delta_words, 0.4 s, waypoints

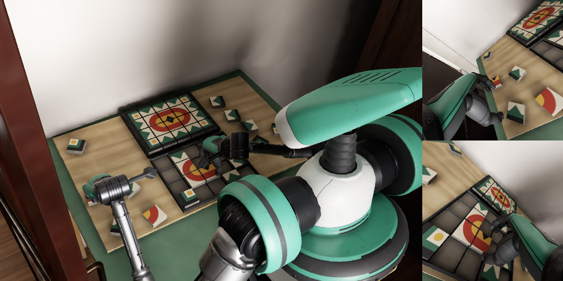R 71 1005 852, 4 100 7, -53 -4 85, 57, tips 16 10 124, 24 82 125, 6 83 125, -10 40 65, -21 39 59. L -206 960 662, 0 100 0, 53 0 -84, 58, tips 15 -10 124, 24 -83 125, 6 -83 126, -10 -40 66, -21 -39 60. Base. Camera 1070, 5 72 69, 100 -7 0

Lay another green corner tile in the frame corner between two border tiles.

R right 64 up 35 away 56 tipnear 1 ccw 8 tipleft 1 open 1t499500500i500499500m500500500r500500501l500500499 L right 0 open 1t500500500i500500500m500500500r500500499l500500500 B500500500
